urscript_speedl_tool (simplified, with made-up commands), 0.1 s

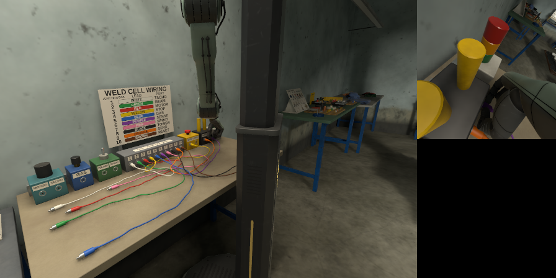R 11 426 1338, -29 95 -13, 68 30 67, 4, tips 24 39 128, 25 71 131, 8 54 76, -13 52 68. Base. Camera 458, -1 30 95, 100 3 0

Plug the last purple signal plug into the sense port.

speedl(in_tool([-0.059, 0.007, -0.109, -0.02, 0.01, 0.03]), a=5)
rq_move(229)
set_thumb([-0.009, -0.036, 0.012])
set_index([-0.010, 0.052, 0.002])
set_middle([0.000, -0.005, 0.030])
set_ring([0.000, -0.010, 0.029])
set_base([0.000, 0.000, 0.00])
